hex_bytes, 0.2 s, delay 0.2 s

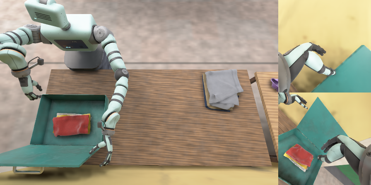R -484 674 237, 0 100 0, 0 0 -100, 19, tips 13 24 105, 18 55 105, 3 55 105. L -209 774 -60, -72 7 -70, -70 -8 71, 63, tips 13 -1 105, 18 -77 106, 3 -78 105. Base. Camera 1135, -1 94 33, 100 1 0

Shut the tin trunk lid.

800800800800800800C41800800800800800800800800800804875869800800800383800800800800800800800800800800800800
